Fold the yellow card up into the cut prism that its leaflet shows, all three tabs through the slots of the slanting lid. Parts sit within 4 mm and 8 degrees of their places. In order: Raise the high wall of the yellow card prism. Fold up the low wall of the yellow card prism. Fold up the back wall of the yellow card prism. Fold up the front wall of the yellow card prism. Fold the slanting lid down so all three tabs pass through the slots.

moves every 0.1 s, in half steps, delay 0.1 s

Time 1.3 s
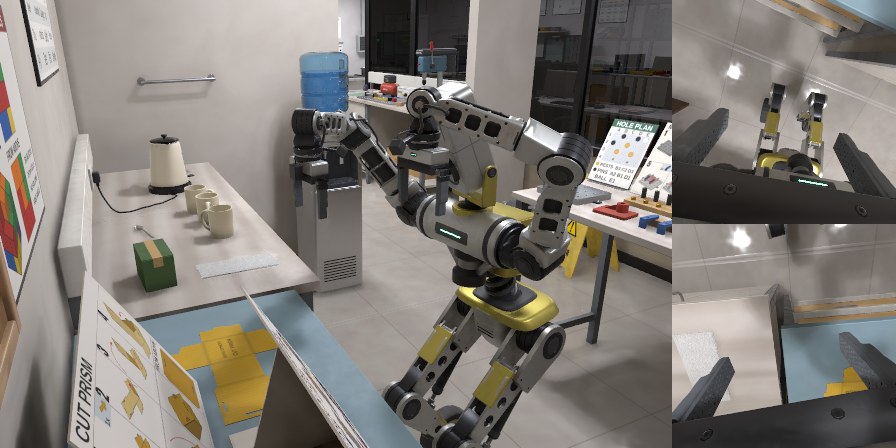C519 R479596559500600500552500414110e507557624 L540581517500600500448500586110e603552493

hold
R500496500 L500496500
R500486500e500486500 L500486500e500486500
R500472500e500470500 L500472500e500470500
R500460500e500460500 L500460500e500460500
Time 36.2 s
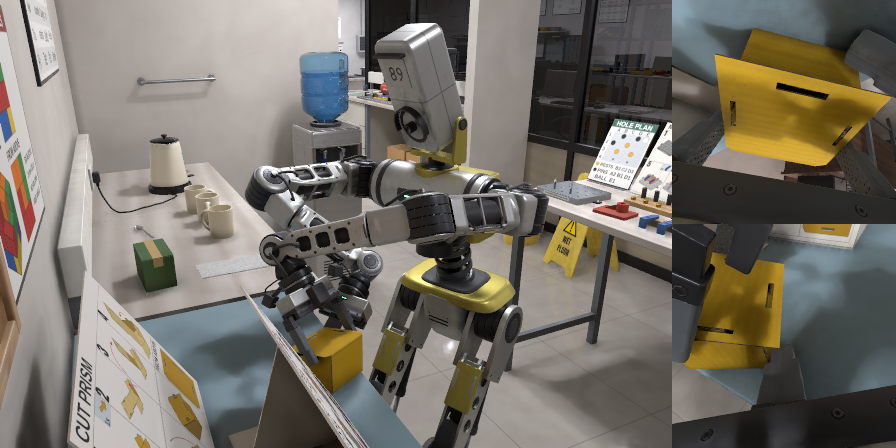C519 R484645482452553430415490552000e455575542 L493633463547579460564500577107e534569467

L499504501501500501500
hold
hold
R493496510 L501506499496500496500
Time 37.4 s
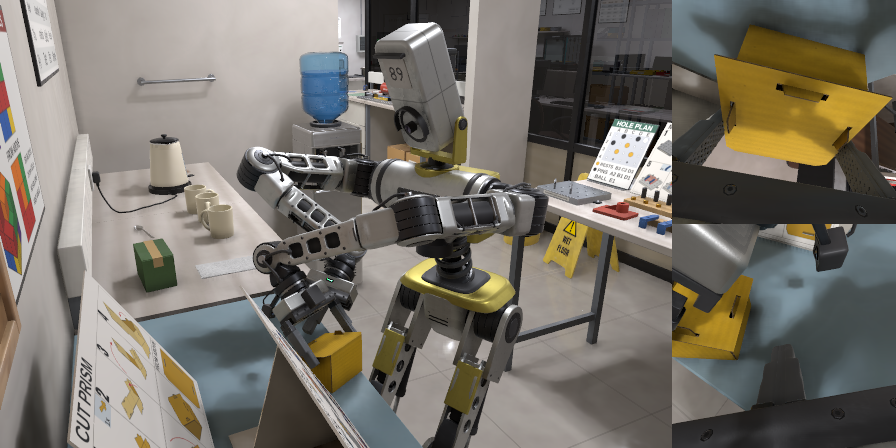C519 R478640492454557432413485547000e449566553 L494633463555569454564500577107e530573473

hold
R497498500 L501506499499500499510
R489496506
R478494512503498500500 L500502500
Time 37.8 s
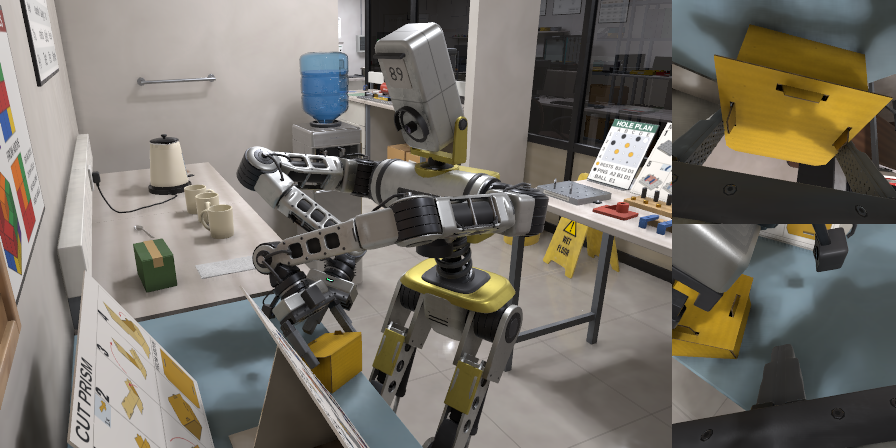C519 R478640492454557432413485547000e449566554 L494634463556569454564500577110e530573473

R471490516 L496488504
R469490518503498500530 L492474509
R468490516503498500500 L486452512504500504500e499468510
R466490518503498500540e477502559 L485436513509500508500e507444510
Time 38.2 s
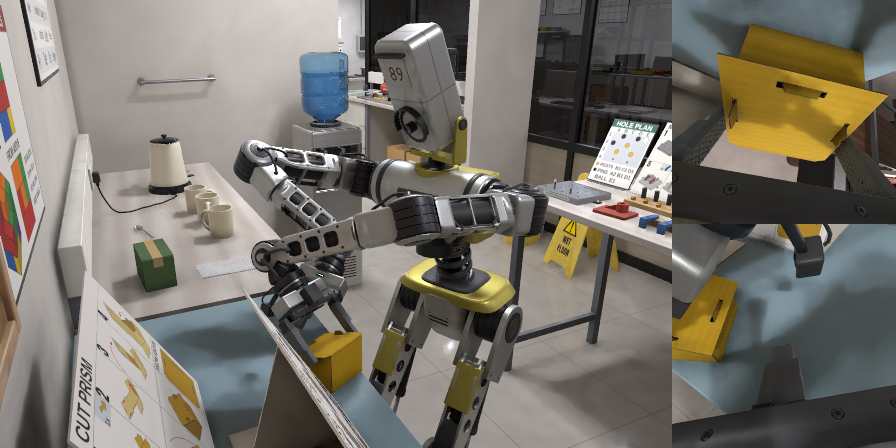C519 R471638495455559433412484545018e445562563 L492630464556569454564500577110e529570474

R466490518503498500540e473516569 L493434504515500517500e527430489
R469490518503498500500e479518566 L503440497519500524500e545426471
R473490513503498500500e486512556 L510448493520500525500e551438463
R479492510501498501500e491508541 L510460493517500519500e546458466
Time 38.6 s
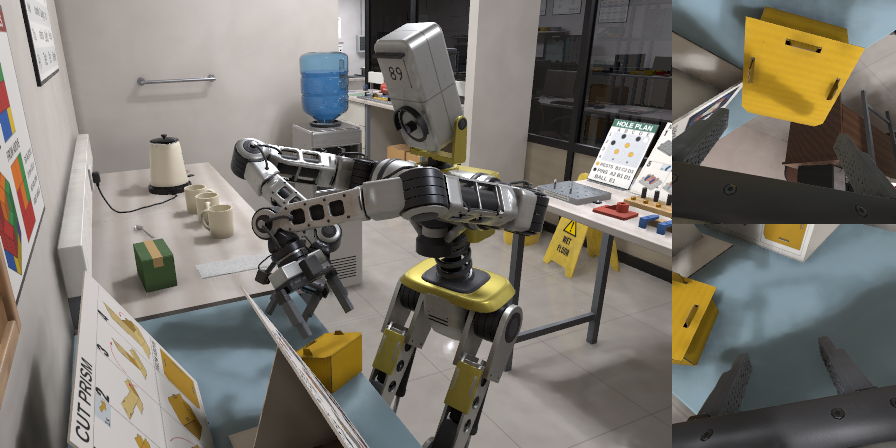C519 R464635499456560433411483543070e441566577 L492616464545581462564500577110e537555470

Re496506518 L504478496509500511500
R496500502 L501492499
hold
hold
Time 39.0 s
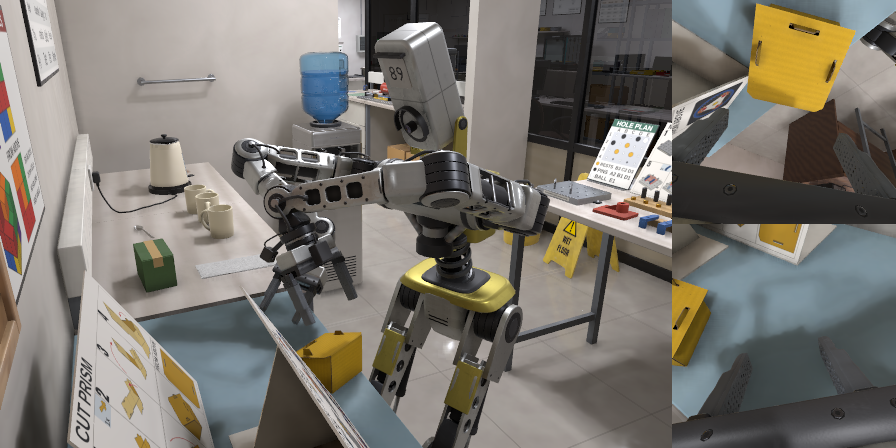C519 R462635500456560433411483543070e440566580 L493612464539586467564500577110e541552467

hold
hold
hold
hold
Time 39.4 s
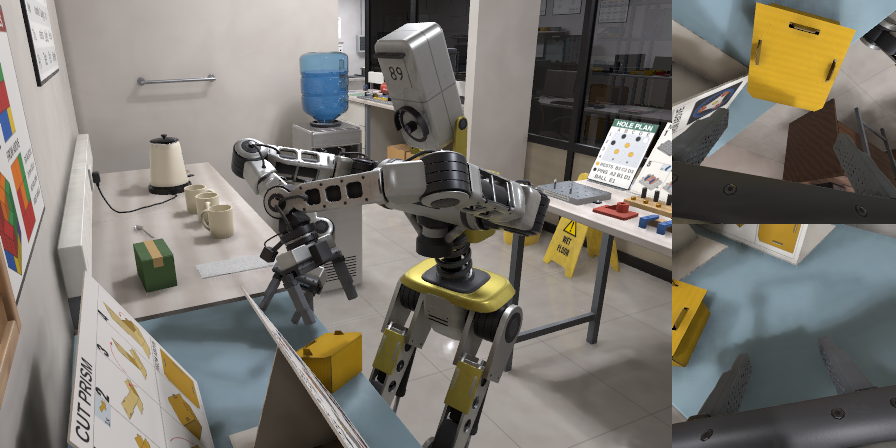C519 R462635500456560433411483543070e440566580 L493612464539586467564500577110e541552467

hold
hold
hold
hold
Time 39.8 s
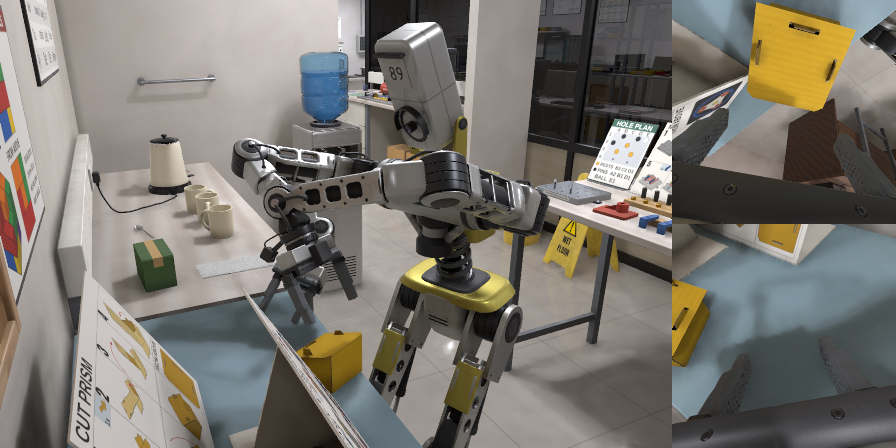C519 R462635500456560433411483543070e440566580 L493612464539586467564500577110e541552467

done
